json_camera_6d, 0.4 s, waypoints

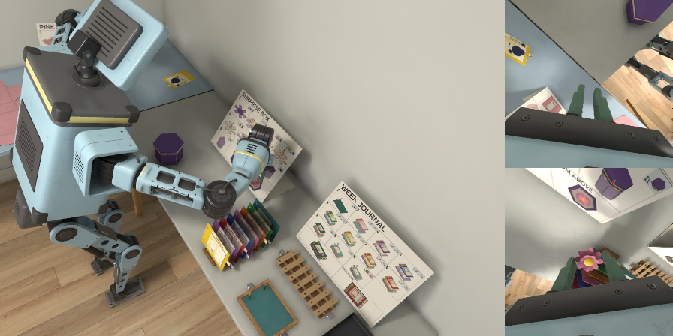R 5 42 1449, -14 76 64, 98 19 -1, 49. L -502 -454 1603, -12 66 74, -41 65 -64, 18. Base. Camera 1267, 13 -66 -74
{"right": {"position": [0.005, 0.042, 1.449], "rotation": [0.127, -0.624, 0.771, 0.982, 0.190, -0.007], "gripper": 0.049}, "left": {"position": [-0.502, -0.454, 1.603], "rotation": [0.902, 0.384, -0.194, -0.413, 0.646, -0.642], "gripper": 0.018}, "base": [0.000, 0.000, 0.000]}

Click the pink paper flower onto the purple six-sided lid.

{"right": {"position": [-0.091, -0.018, 1.487], "rotation": [-0.561, -0.566, 0.604, 0.827, -0.343, 0.447], "gripper": 0.043}, "left": {"position": [-0.502, -0.454, 1.603], "rotation": [0.902, 0.384, -0.195, -0.414, 0.646, -0.641], "gripper": 0.018}, "base": [0.000, 0.000, 0.000]}
